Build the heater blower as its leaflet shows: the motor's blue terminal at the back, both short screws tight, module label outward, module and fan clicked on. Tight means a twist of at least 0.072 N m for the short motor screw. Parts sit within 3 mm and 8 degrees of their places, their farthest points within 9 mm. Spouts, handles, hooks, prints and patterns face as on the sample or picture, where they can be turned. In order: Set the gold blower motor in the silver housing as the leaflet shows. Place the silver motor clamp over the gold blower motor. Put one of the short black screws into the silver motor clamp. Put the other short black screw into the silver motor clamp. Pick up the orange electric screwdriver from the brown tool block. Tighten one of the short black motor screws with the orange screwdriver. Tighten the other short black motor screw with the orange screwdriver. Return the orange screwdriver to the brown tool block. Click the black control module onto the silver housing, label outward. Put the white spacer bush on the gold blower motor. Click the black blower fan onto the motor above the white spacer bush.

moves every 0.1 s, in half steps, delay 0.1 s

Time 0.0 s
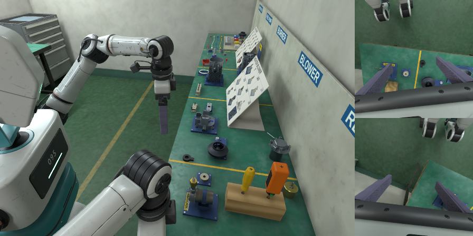C536 R489635303500600500492500600128e439579248 L489615403500600500492500600128e425561442

hold
R500496500 L500496500
R500486500e500488500 L500488500e500488500
R500474500e500472500 L500474500e500472500
R500462500e500462500 L500462500e500460500
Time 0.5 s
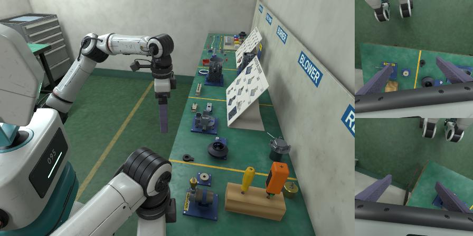C536 R489633303500600500492500600128e439578248 L489613403500600500492500600128e425560442

R500454500e500458500 L500454500e501458498
R500448500e499456502 L500448500e501458496
R500454500e499458502 L500452500e501458498
R500460500e500458500 L500458500e500458500
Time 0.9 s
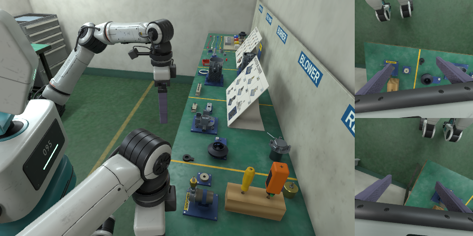C536 R489622303500600500492500600128e439569248 L489603403500600500492500600128e425551441

R500462500e500458500 L500460500e500458500
R500460500e500458500 L500460500e500460500
R500458500e500460500 L500460500e500460500
R500462500e500460500 L500462500e499460502
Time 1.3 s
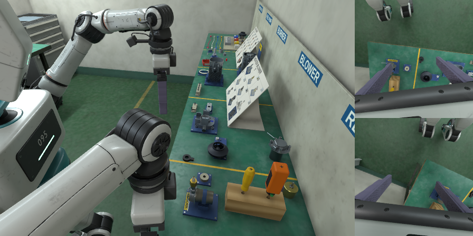C536 R489614303500600500492500600128e439560248 L489594403500600500492500600128e425542441

R500460500e500460500 L500460500e500460500
R500460500e500460500 L500460500e500460500
R500458500e500460500 L500460500e500460500
R500462500e500460500 L500462500e500460500
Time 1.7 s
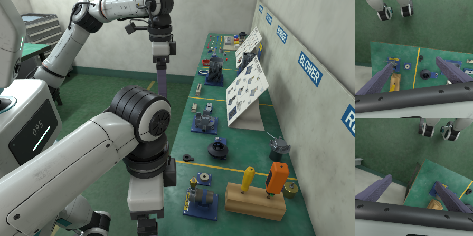C536 R489605303500600500492500600128e439551248 L489585403500600500492500600128e425533441

R500462500e500462500 L500462500e500460500
R500464500e501462498 L500462500e499460502
R500470500e501462498 L500470500e501460504
R500482500e501474498 L500482500e501472504
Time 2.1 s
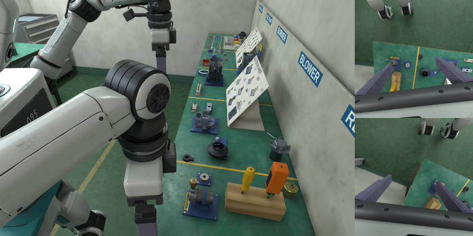C536 R489596303500600500492500600128e439543248 L489577403500600500492500600128e425525441

hold
L500500500
hold
hold
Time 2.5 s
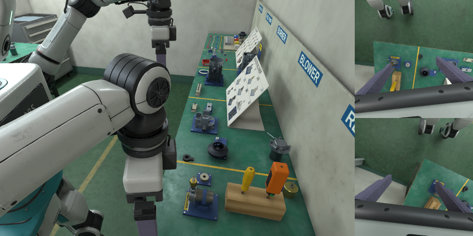C536 R489595303500600500493500600128e440539248 L489576403500600500492500600128e425521442

hold
B500500501
B500500507
B500500515
B500500524
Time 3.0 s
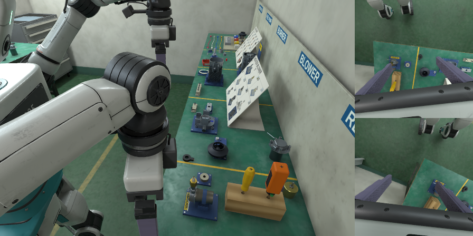C536 R490595304500600500492500600128e440539248 L488575404500600500492500600128e425521442

B500500533
R501500503 L499500502 B500500542
B500500549
B500500556
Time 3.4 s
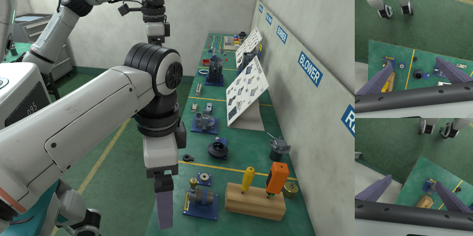C536 R494595315500600500482500598128e450539256 L483575415500600500482500598128e416521447

L499500502 B500500562
B500500568
B500500573
R499498502 B500500577
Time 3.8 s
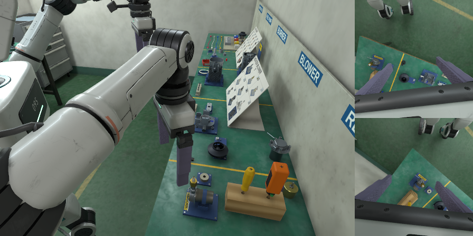C536 R499595339500600500464500593128e467539272 L469575435500600500464500593128e397521454

B500500579
B500500580
R500500500 L499498501 B500500581
B500500581
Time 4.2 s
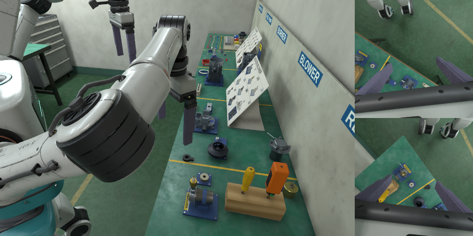C536 R498595369500600500443500582128e483539297 L447575455500600500443500582128e373521457

B500500580
B500500578
B500500574
B500500569
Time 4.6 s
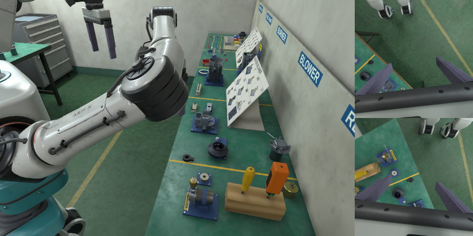C536 R490595399500600500425500566128e493539325 L419575471500600500425500566128e347521454

L501500497 B500500564
B500500559
B500500552
B500500544
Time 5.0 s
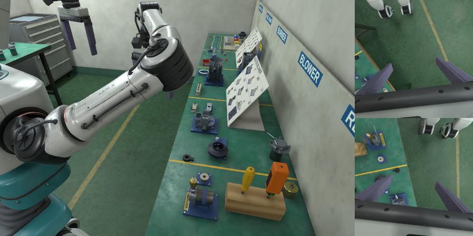C536 R479595422500600500413500550128e496539350 L395575477500600500413500550128e328521447

R501500498 L502500499 B500500536
B500500528
B500500519
R502500500 B500500510
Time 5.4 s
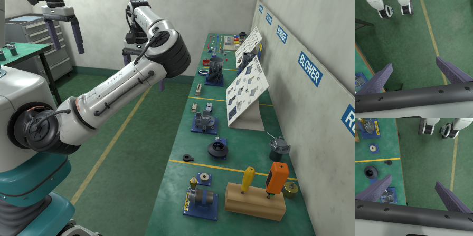C536 R470595433500600500408500540128e496539364 L381575479500600500408500539128e317521441

L502500500 B503500503
B511500500
B524500499
B537500500
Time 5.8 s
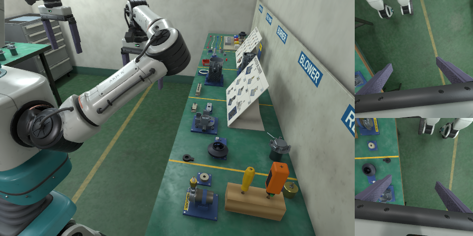C536 R469595436500600500407500538128e496539367 L379575480500600501407500538128e317521442

B547500500
B555500500
B560500500
B563500500
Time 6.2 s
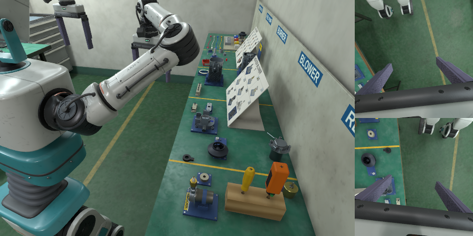C536 R477595454500600500408500538128e504539385 L387575499500600501407500538128e324521460

B564500500
B562500500
B556500500
B549500500
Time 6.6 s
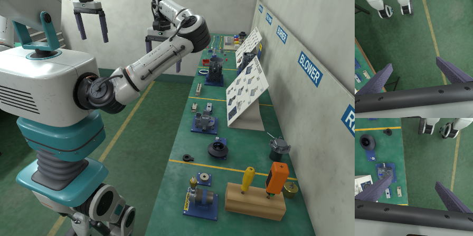C536 R487595480500600500408500538128e514539411 L397575525500600500407500538128e334521485

R499498496 B540500500
L500498498 B529500500
B516500500
B506500499
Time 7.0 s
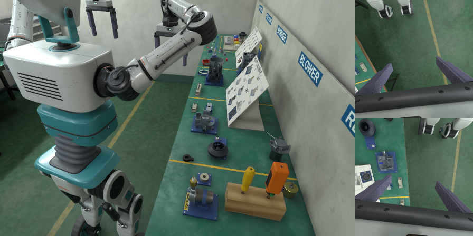C536 R494595497500600500408500538128e521539428 L404576542500600500407500538128e342521502

B505500491
B511500477
L505502503 B519500463
R505504503 B527499452
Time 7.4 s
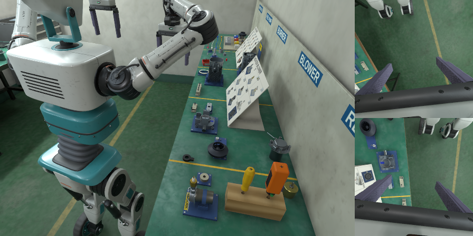C536 R498595496500600500409500541128e523539427 L409575544500600501409500541128e345521507

B532498443
L502500499 B536498435
R501500497 B539498429
B541497425
